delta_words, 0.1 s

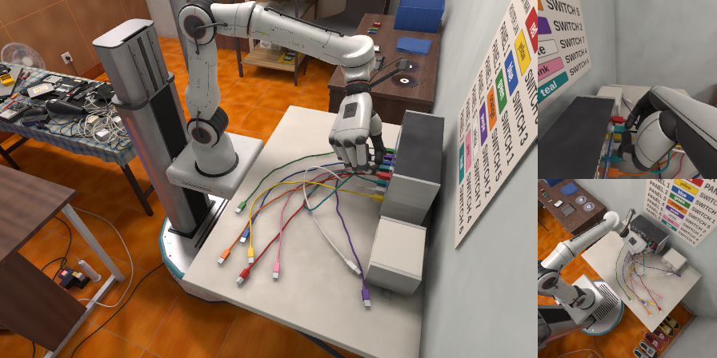R 243 584 567, 41 85 -33, -58 -4 -81, 0, tips 24 50 155, 26 78 158, 9 62 105, -14 57 93, -31 56 84. Base. Camera 698, -4 73 68, 100 5 0

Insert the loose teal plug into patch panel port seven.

R right 5 up 2 near 2 ccw 1t501506498i501496497m500500498r500500498l501500498 B500500500
